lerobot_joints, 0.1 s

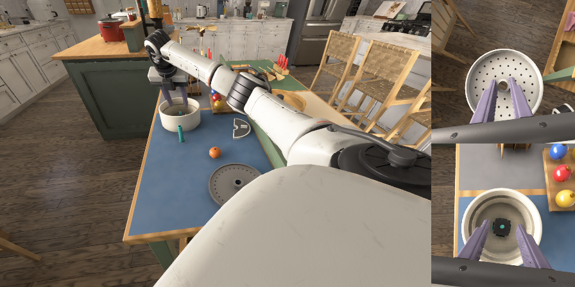R joints 81 42 -58 51 -134 93 58, 639 -524 99, 22 -35 -91, -84 -54 1, 54. L joints 93 47 -66 115 85 -98 -131, 479 167 194, 39 -12 -91, -31 -95 0, 24. Torso joints 326. Base. Head -54 40. Camera 120 -69 445, 45 -62 -64, -81 -59 0
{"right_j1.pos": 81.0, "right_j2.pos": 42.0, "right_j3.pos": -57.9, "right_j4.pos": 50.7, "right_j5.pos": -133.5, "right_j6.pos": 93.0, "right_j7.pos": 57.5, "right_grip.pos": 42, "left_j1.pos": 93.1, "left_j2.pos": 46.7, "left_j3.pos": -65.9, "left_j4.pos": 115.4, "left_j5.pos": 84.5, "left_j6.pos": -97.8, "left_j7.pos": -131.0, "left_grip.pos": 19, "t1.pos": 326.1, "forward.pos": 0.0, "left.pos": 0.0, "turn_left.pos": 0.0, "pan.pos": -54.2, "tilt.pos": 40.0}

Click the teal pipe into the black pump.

{"right_j1.pos": 77.9, "right_j2.pos": 49.7, "right_j3.pos": -55.8, "right_j4.pos": 68.4, "right_j5.pos": -128.2, "right_j6.pos": 97.3, "right_j7.pos": 55.2, "right_grip.pos": 42, "left_j1.pos": 93.1, "left_j2.pos": 46.7, "left_j3.pos": -65.8, "left_j4.pos": 115.5, "left_j5.pos": 84.6, "left_j6.pos": -97.8, "left_j7.pos": -131.0, "left_grip.pos": 0, "t1.pos": 326.0, "forward.pos": -0.2, "left.pos": 0.0, "turn_left.pos": 0.0, "pan.pos": -54.1, "tilt.pos": 40.0}
